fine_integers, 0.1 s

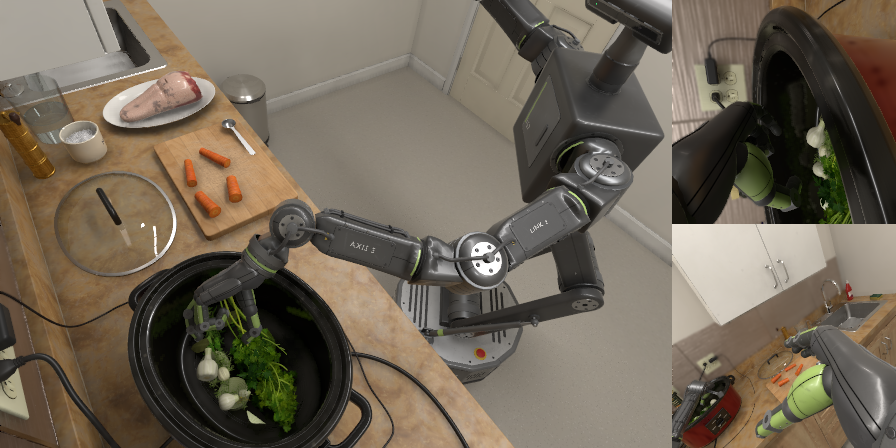R 323 -91 1409, 32 85 -41, 95 -25 21, 96, tips 15 -12 123, 21 106 124, 4 106 125, -13 107 122, -28 104 102. L 640 608 1075, -12 69 -72, -99 -16 1, 39, tips 15 -9 116, 15 -84 116, 6 -43 74, -10 -40 66, -22 -39 59. Camera 461 821 1705, 6 -61 -79, -98 -18 7
32277,-9107,140907,-17116,-15079,-12964,9600,1493,-1201,12307,2112,10563,12425,394,10631,12533,-1255,10666,12163,-2815,10434,10224,64003,60826,107479,-19288,16427,7937,3926,1481,-948,11566,1476,-8422,11626,630,-4328,7417,-956,-4030,6567,-2155,-3886,5915

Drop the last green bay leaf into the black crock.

32265,-9119,140908,-17112,-15073,-12982,9600,1492,-1200,12307,2112,10562,12425,393,10631,12533,-1256,10666,12164,-2816,10434,10224,62970,60237,109495,-19413,16475,8044,3938,1461,-976,11480,1479,-8424,11631,632,-4358,7373,-958,-4033,6583,-2130,-3889,5879
